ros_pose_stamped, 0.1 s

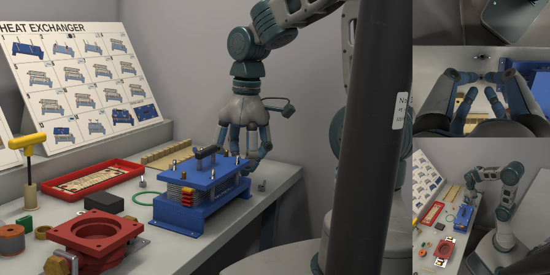R 475 -42 47, -1 0 -100, 19 98 0, 27, tips 0 -23 157, 23 0 157, 0 23 157, -23 0 157. Base. Camera -356 491 369, 85 -45 -26, -46 -89 5
pose: {position: {x: 0.4746, y: -0.0418, z: 0.0471}, orientation: {x: -0.094, y: -0.996, z: -0.001, w: 0.004}}
gripper: {position: 0.0267}
thumb: {thumb_x: 0.0000, thumb_y: -0.0230, thumb_z: 0.1573}
index: {index_x: 0.0232, index_y: 0.0000, index_z: 0.1574}
middle: {middle_x: 0.0000, middle_y: 0.0227, middle_z: 0.1573}
ring: {ring_x: -0.0233, ring_y: 0.0000, ring_z: 0.1574}
base: {forward: 0.0000, left: 0.0000, turn_left: 0.000}

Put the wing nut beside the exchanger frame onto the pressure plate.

pose: {position: {x: 0.4746, y: -0.0418, z: 0.0220}, orientation: {x: -0.094, y: -0.996, z: -0.001, w: 0.002}}
gripper: {position: 0.0268}
thumb: {thumb_x: 0.0000, thumb_y: -0.0233, thumb_z: 0.1572}
index: {index_x: 0.0233, index_y: 0.0000, index_z: 0.1574}
middle: {middle_x: 0.0000, middle_y: 0.0231, middle_z: 0.1575}
ring: {ring_x: -0.0235, ring_y: 0.0000, ring_z: 0.1576}
